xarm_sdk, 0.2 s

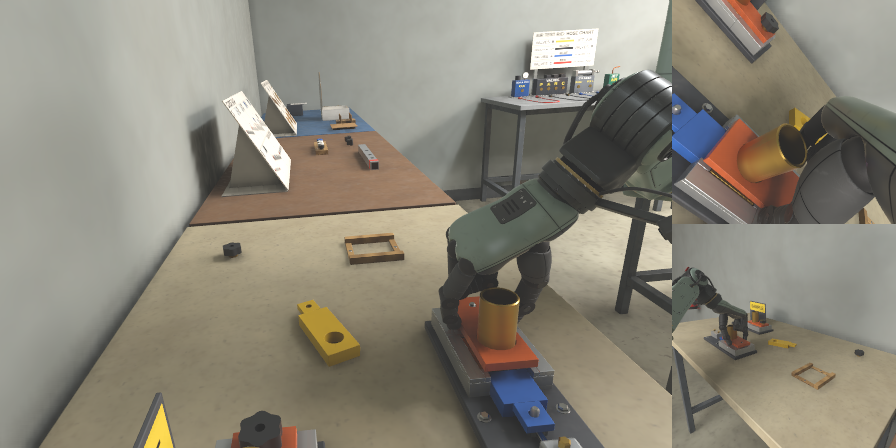R 398 330 56, 9 -22 -97, 96 27 3, 32, tips 20 21 149, 20 89 150, 8 54 76, -13 51 67. Camera 461 799 351, 21 -91 -35, -98 -20 -6
arm.set_servo_cartesian([398.0, 330.4, 56.3, 178.5, 13.6, 105.2])
arm.set_gripper_position(234)
arm.move_thumb(20.1, 21.0, 148.6)
arm.move_index(20.4, 89.2, 150.0)
arm.move_middle(8.3, 54.4, 75.7)
arm.move_ring(-13.4, 51.4, 66.9)

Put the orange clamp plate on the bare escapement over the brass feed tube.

arm.set_servo_cartesian([398.0, 330.4, 55.3, 178.4, 13.5, 105.1])
arm.set_gripper_position(221)
arm.move_thumb(20.1, 20.0, 148.6)
arm.move_index(20.4, 89.3, 150.0)
arm.move_middle(8.3, 53.6, 76.2)
